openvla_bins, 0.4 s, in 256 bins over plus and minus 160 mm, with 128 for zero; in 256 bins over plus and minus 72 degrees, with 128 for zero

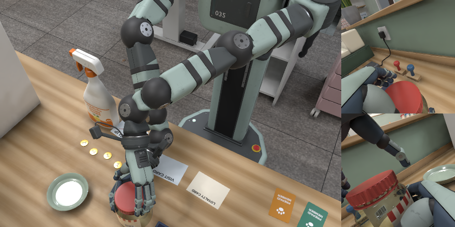R -98 229 786, 14 89 -43, -99 10 -12, 81, tips 13 -13 102, 19 85 106, 4 81 107, -10 81 104. L -101 190 730, -36 79 49, -57 -60 56, 81, tips 12 15 101, 18 -94 102, 4 -95 103, -10 -94 99. Camera 803, -1 -63 -78

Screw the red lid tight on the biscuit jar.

128 128 128 128 128 128 218 129 128 128 128 128 128 128 128 128 128 128 128 130 128 129 129 126 125 255 128 128 128 128 128 128 128 128 128 128 128 128
